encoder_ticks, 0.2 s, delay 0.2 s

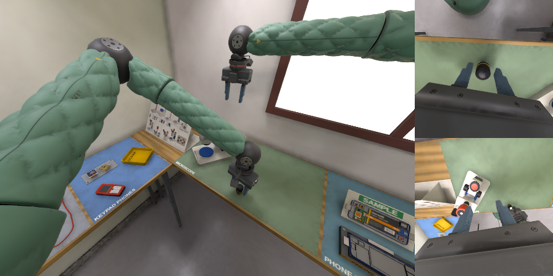R joints 119 37 -106 103 -68 87 92, 747 -114 350, 1 1 -100, -49 -87 -1, 53. L joints 109 7 -119 122 93 -58 62, 500 -138 43, 0 0 -100, 73 68 0, 49. Torso joints 651. Base. Head 0 37. Camera 152 -3 583, 79 1 -61, 1 -100 0
3406,2470,844,3224,1277,3034,3091,53,3289,2131,692,3432,3105,1389,2748,49,651,0,0,2048,2053,2467

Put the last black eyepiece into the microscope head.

3406,2469,844,3223,1277,3034,3091,53,3288,2131,692,3431,3105,1389,2748,24,651,0,0,2048,2055,2467
